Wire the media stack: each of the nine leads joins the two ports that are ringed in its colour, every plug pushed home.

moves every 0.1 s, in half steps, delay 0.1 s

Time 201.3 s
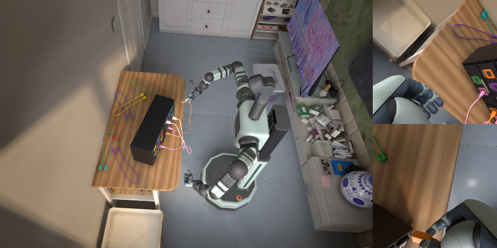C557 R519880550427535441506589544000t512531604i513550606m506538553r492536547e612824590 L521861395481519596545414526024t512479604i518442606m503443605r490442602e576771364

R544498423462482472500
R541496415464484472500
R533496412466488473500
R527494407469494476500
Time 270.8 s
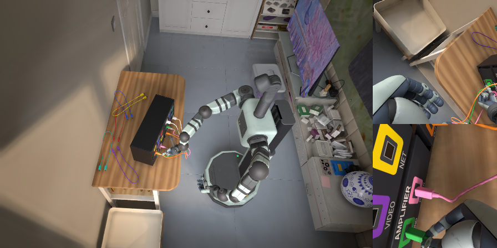C557 R479902448412537469518584551000t510534605i513547606m506538553r492536547e551839497 L541861386466519592540414533024t512479604i518442606m503443605r490442602e600770364

hold
hold
R489496511
R495498507
R499500504
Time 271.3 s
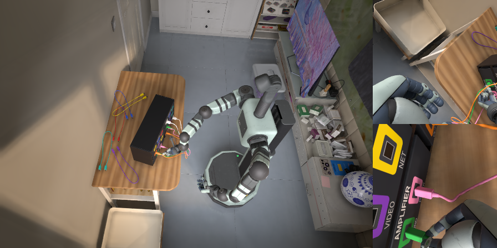C557 R479902448412537470518584551000t511533605i513547606m506538553r492536547e551840497 L541861386466519592540414533024t512479604i518442606m503443605r490442602e600770364

R501500503
R504500501
R506498502
R506498502
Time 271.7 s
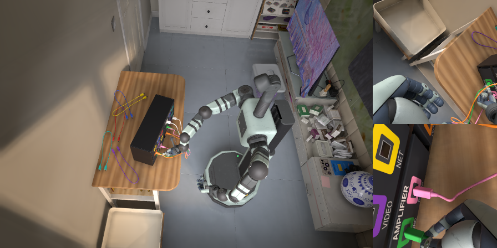C557 R479903448411536471517584551000t511533605i513546606m506538553r492536547e551840497 L541861386466519592540414533024t512479604i518442606m503443605r490442602e600770364

Rt502512496i503485495
Rt502508497i502489496
Rm500500501
Rt501510497i500488496r500500501
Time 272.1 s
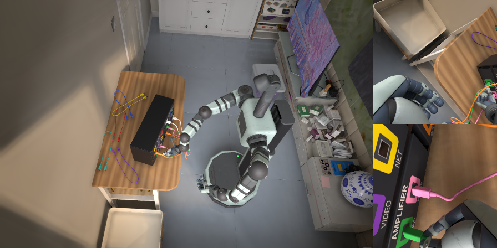C557 R479903448411536471517584551000t513532605i516546606m506538553r492536547e551840497 L541861386466519592540414533024t512479604i518442606m503443605r490442602e600770364

Rt501509497i501489496
Rt501505498i501494498m500499503r500499502 L506502496495500496500
Rt500496499i499505500m500500505r500499504 L511504489489500491500
R506496502t500491499i498512500r500499504 L518510481479500483500
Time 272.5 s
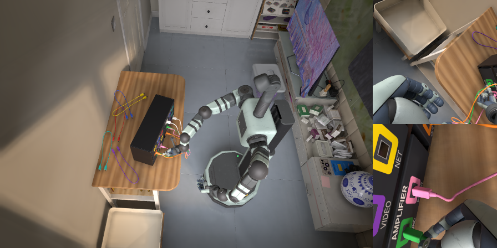C557 R479903448411536471517584551000t512530605i514544606m506538554r492536548e551840497 L541861386466521592539414534024t512479604i518442606m503443605r490442602e600770365

R509494504t500491499i498514499m499500505r500499505 L526514474471500475500
R517490505497500501500i499512498m499499504r500499506 L532518468465500469500
R526486504497500503500t500497500i500506499r500499506 L535522462460500465500
R538480507497498503500i500502500 L536526459457500461500
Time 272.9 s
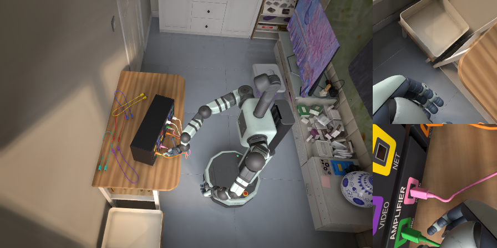C557 R481902448411535470517585550012t512522604i513556605m505537560r492534554e551840499 L547865379472544585524417551024t512479604i518442606m503443605r490442602e595764375

R547472506495496507500m500500501 L534526458457500461500
R548464504493492512500r500500499e490496541 L534526460457500463500
R543458500493486519500r500500498 L534526460457500463500
R534452496493478527500 L535528460459502462500
